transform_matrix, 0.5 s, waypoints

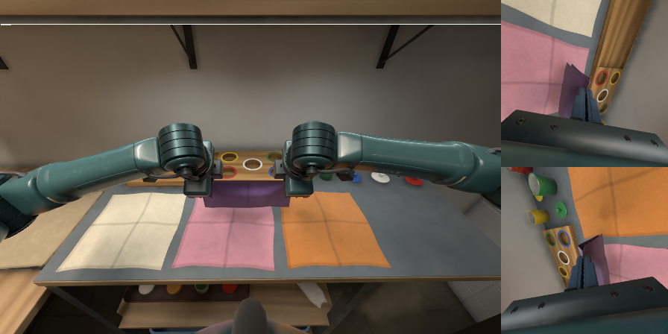R 481 -95 154, 56 -1 -83, -83 -1 -56, 2. L 482 104 153, 57 1 -82, 82 1 57, 2. Base. Head 0 38. Camera 116 0 481, 79 0 -61, 0 -100 0
right matrix: 0.003 -0.827 0.562 0.481 -1.000 -0.009 -0.007 -0.095 0.011 -0.562 -0.827 0.154; gripper: 0.002
left matrix: -0.011 0.820 0.572 0.482 1.000 0.006 0.011 0.104 0.006 0.572 -0.820 0.153; gripper: 0.002
base: 0.000 0.000 0.000
head: -0.001 0.662

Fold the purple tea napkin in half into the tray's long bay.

right matrix: 0.002 -0.827 0.562 0.481 -1.000 -0.009 -0.009 -0.095 0.012 -0.562 -0.827 0.154; gripper: 0.000
left matrix: -0.011 0.820 0.572 0.482 1.000 0.005 0.012 0.104 0.007 0.573 -0.820 0.153; gripper: 0.000
base: -0.001 0.079 0.001
